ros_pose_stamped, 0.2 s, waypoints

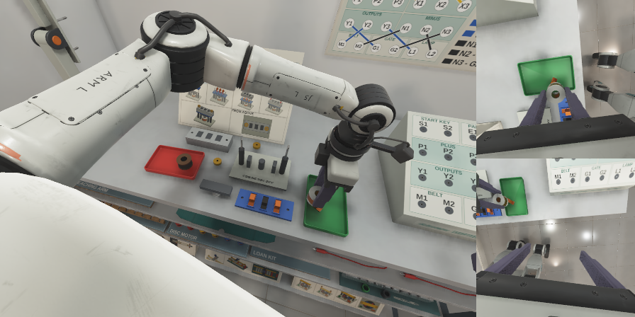R 349 -267 253, 0 0 -100, 0 -100 0, 128. L 476 -8 80, 2 0 -100, -97 -23 -2, 47. Base. Head 29 49. Camera 137 38 532, 57 32 -76, 49 -87 0
right_pose: {position: {x: 0.3492, y: -0.2668, z: 0.2531}, orientation: {x: -1.000, y: 0.000, z: 0.001, w: 0.001}}
right_gripper: {position: 0.1280}
left_pose: {position: {x: 0.4758, y: -0.0075, z: 0.0801}, orientation: {x: -0.783, y: 0.622, z: -0.007, w: 0.005}}
left_gripper: {position: 0.0471}
base: {forward: 0.0000, left: 0.0000, turn_left: 0.000}
head: {pan: 0.513, tilt: 0.860}

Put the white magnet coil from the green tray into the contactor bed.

right_pose: {position: {x: 0.3497, y: -0.2668, z: 0.2543}, orientation: {x: -1.000, y: 0.000, z: 0.000, w: 0.000}}
left_pose: {position: {x: 0.4402, y: 0.0355, z: 0.0876}, orientation: {x: -0.784, y: 0.621, z: 0.000, w: 0.002}}
left_gripper: {position: 0.0371}
base: {forward: -0.0002, left: -0.0001, turn_left: 0.000}
head: {pan: 0.512, tilt: 0.859}
